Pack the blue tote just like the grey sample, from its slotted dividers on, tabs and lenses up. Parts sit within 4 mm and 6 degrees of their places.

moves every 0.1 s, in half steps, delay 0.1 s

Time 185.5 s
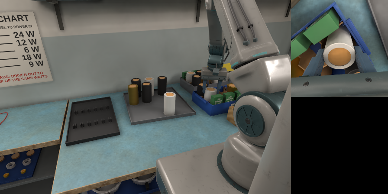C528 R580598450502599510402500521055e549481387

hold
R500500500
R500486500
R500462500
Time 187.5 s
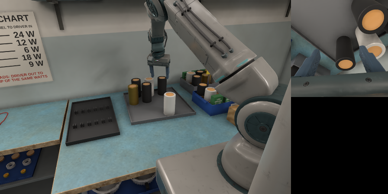C528 R514585477510597522408500539074e512496383

R398504543508508498500
R398504543506506498500
R412504534504504499500
R436502525
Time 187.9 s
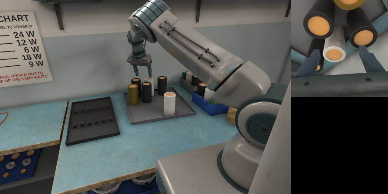C528 R492586486513596526410500544074e504511388

R465500515503502501500
R486500509
hold
hold
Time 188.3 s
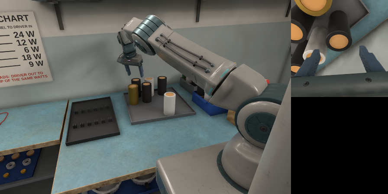C528 R482586490514595527411500546074e503520392

R502500499
hold
hold
R502512499
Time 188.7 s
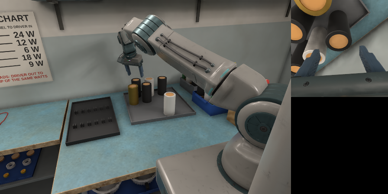C528 R483586490514595527411500545074e503520392

R502524499
R502536499
R502540499501500502500
R502536499
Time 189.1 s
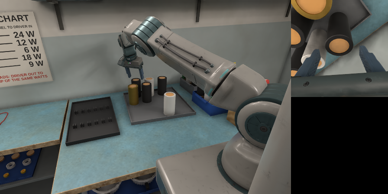C528 R483591490514595527411500545074e503521392

R500526500
R500516500
hold
hold
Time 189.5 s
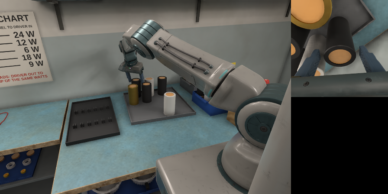C528 R483597490513595528411499545074e502523392

R500500500500500500460
R500500500500500500460
R500500500500500500460
R502500499500500500490
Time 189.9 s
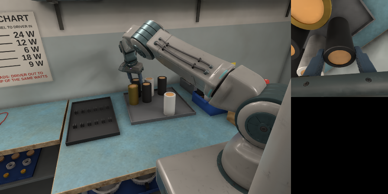C528 R483597490513595528411499545054e502523392

R500496500500500500490
R500476500500500500490
R500450500
R500418500
R500398500
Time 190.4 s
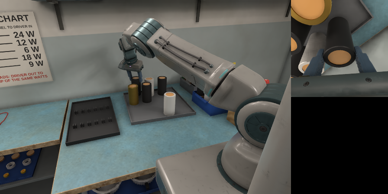C528 R483592490513595527411499545054e503521392

R504396501e513470496
R514406498
R538426488
R569444480
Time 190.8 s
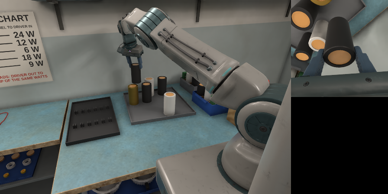C528 R484572490513595527411499545054e506514391

R592464473
R599482468
R603492467
R603494469
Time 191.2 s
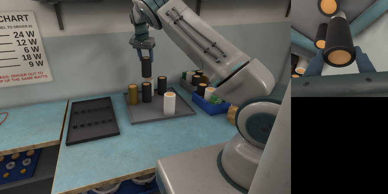C528 R502564484513595528411499545054e510498382

R603496469
R603498469e531458478
R603498469e531462480
R603498467499502498500e539462483
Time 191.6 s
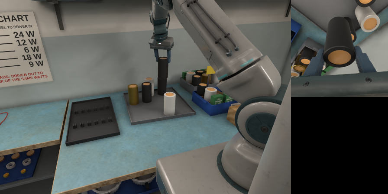C528 R525564477513595528411499545054e518486376

R605496468e544464486
R603496469
R603498469
R603498467
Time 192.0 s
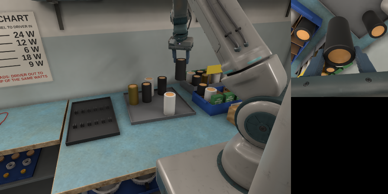C528 R547564471513595527411499546054e527479373

R603498467
R603498469
R603500469
R603502467
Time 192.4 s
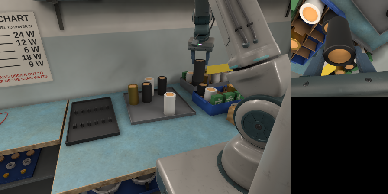C528 R570564464513595528411499546054e538473371

R599506468
R592512473
R567518481
R538522488e509506514
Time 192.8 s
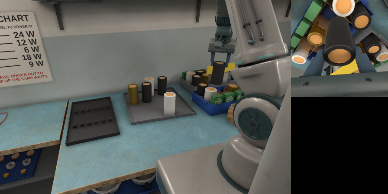C528 R591566457514595528411499546054e548470372

R515514493e497506511
Re499502503
hold
hold
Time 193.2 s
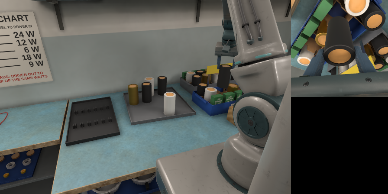C528 R596569456514595527411500546054e550471374

R500498500
hold
R500506500
R500518500
R500530500
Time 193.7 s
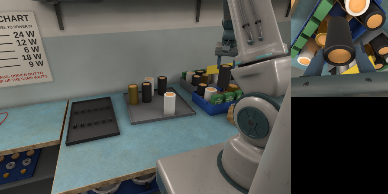C528 R596570456514595528411500546054e550471374

R501542497501500502500
R499554498
R500562500
R500566500
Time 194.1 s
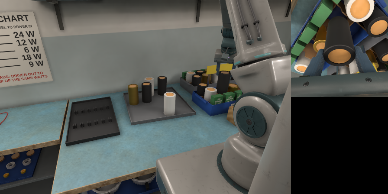C528 R596579456513595528411499546054e551474378

R499562498
R499552498
R499538498
R500526500
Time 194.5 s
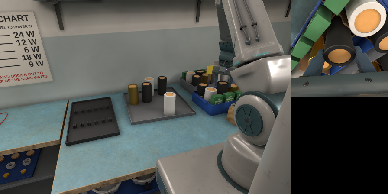C528 R596593456513595528411499546054e553479385

R499518498
R501512497
hold
hold
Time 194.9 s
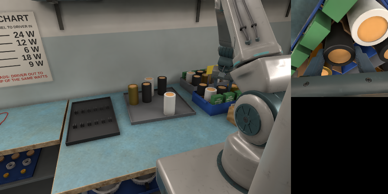C528 R596597456513595528411499546054e555480387

hold
R500502500500500500510
R500502500500500500508
hold
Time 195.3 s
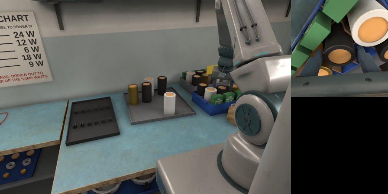C528 R596598456513595528411499546064e555480388

hold
R498488501
R499468503
R497450503
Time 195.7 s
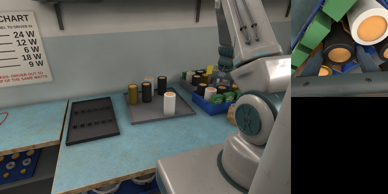C528 R596596456513595528411499546062e555480387

R491444505
R469450516500502500512
R441466532
R420482545499504498500
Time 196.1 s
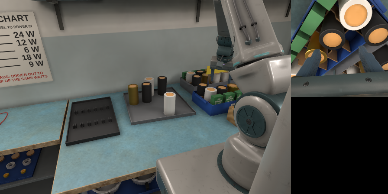C528 R591585458513595528411498546074e550477382

R413494549499504498500
R408498548500504500500
R410502548500506500500e435536514
R408504548500506500500
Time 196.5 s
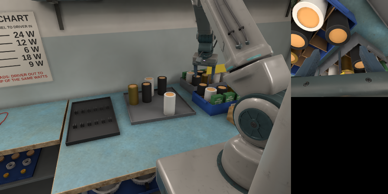C528 R572583469514595527413499549074e538481383

R407504551500506500500
R410504548500506500500
R410504548500506500500
R408504548500504500500
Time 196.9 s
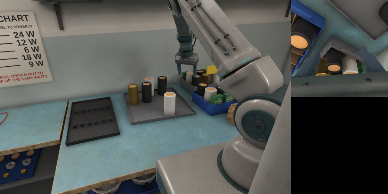C528 R552584479516595526416500554074e525490387

R408504548502504499500
R410504548502504499500
R412504547500504500500
R427504540
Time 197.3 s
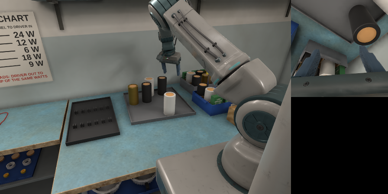C528 R532585490518595525418500557074e516502391

R448504529500502500500
R469500516
R488500508
hold
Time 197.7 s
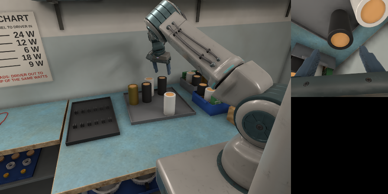C528 R522585495518595525418501558074e514511395

hold
hold
R500514500501500502500
R503530501
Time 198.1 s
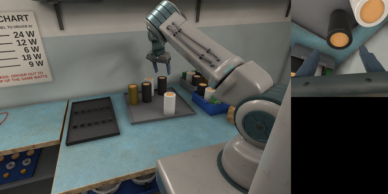C528 R522585495518595525418500558074e514511395

R503546501
R501552502
R500544500e489524504
R500534500
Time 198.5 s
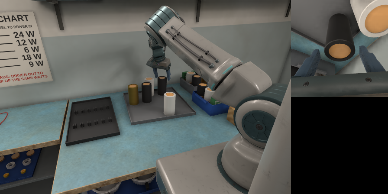C528 R523595496517595525418500558074e513514397

R500518500
R500508500
hold
R500500500502500499460
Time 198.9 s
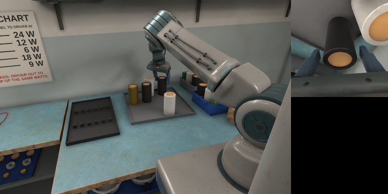C528 R523599496517595525418500558074e512517398

R500498500502500499460
R500498500500500500460
hold
hold
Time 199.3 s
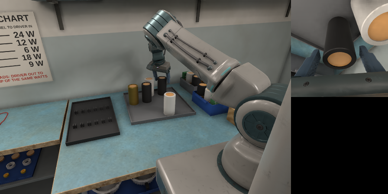C528 R522599496518595526418500558062e512517397

R501500497500500500460
R502498499500500500490
R502480499500500500490
R506456498500500500490
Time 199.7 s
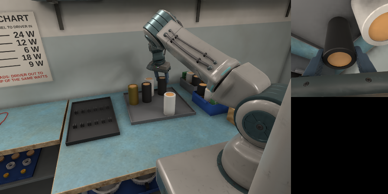C528 R523599496518595525418500558055e512517397

R525432494
R551424488
R573426485
R584432480
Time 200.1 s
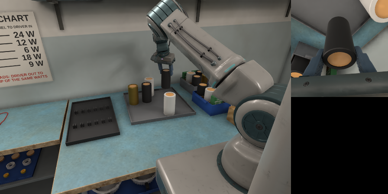C528 R530585494517595526418499558055e515509395

R589440476
R592446473500498500500
R593452470500496500500
R595456470500494500500
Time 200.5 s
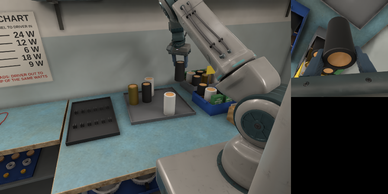C528 R550573489517595526418499557055e523496391

R598464466499494498500e543460484
R601470468499492498500e544466486
R600480472498490501500e550470492
R604486477498490501500
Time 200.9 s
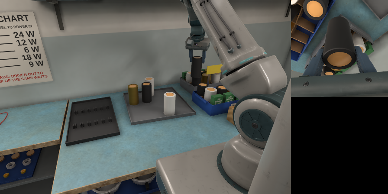C528 R571566482516595527414500552055e533486387

R606496485500490500500
R605504494500488500500
R605508506500486500500
R605514515500486500500
